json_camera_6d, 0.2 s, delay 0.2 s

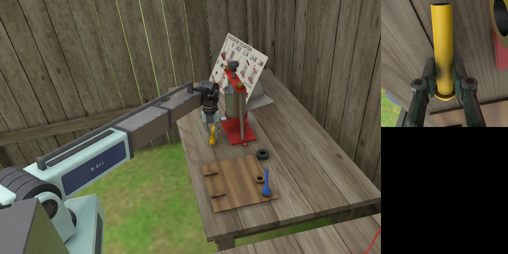R 100 38 1493, 11 85 51, 98 -2 -18, 20. Base. Camera 936, -13 -81 -57
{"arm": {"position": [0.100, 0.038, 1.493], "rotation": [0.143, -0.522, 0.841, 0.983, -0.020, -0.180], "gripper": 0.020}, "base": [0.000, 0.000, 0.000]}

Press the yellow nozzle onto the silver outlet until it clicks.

{"arm": {"position": [0.063, 0.007, 1.496], "rotation": [-0.655, -0.337, 0.676, 0.745, -0.440, 0.502], "gripper": 0.000}, "base": [0.000, 0.000, 0.000]}
